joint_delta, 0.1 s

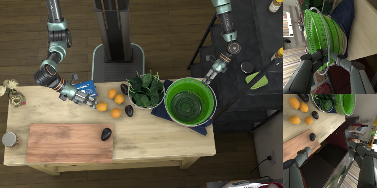R joints 37 -6 92 34 -104 -50, 619 -57 1245, 28 62 -73, 26 69 68, 100, tips 0 -59 146, 12 57 147, -12 58 147. L joints -22 64 70 -37 51 74, 441 524 1045, 64 -54 -55, -39 38 -84, 2, tips 0 13 144, 12 -6 145, -12 -6 145. Torso joints 929. Camera 1072 192 2655, -33 0 -94, -1 100 0

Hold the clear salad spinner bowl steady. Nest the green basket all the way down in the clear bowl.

R503502495501502499500t500500500i500500500m500500500 L503497495505508495498t500483494i500523485m500521487
